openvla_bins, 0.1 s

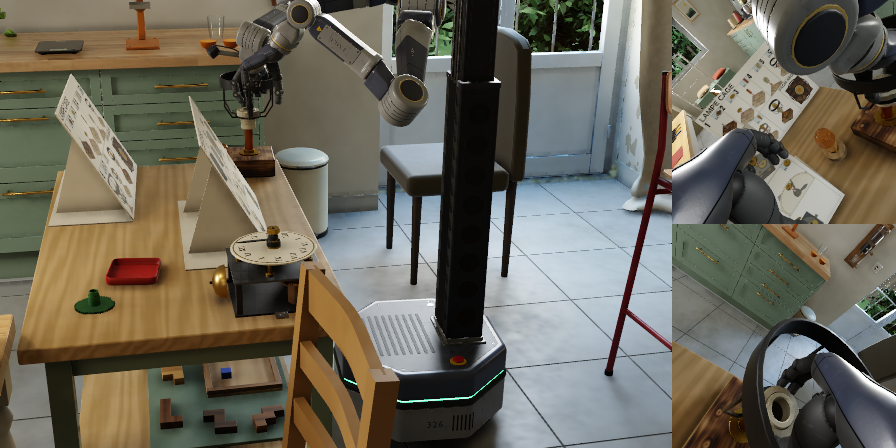R -234 -307 2432, -1 93 36, -12 -36 92, 52, tips 9 13 124, 24 80 125, 6 81 125, -10 43 56, -22 42 51. L -182 -301 2180, -1 93 37, 98 9 -20, 74, tips 15 -2 125, 24 -91 126, 6 -91 126, -10 -40 66, -21 -39 59. Base. Camera 1576, 1 -93 -36

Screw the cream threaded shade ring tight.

128 123 126 128 128 128 141 125 123 128 128 131 128 128 131 128 128 128 128 128 128 128 128 128 128 128 128 128 196 128 128 128 128 128 128 128 128 128 128 128 128 128 128 128 128 128 128
